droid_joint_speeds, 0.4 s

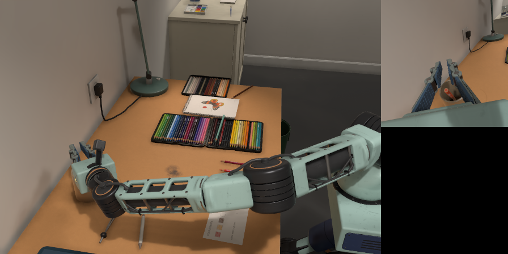R joints -51 82 -65 63 -27 42 108, 796 36 163, 64 -76 -15, -76 -64 0, 17. Torso joints 237. Camera 315 875 822, 16 -83 -54, -98 -19 0

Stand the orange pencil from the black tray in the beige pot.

[-0.10, -0.04, -0.01, 0.09, 0.00, 0.02, 0.00, 0.55, 0.000]
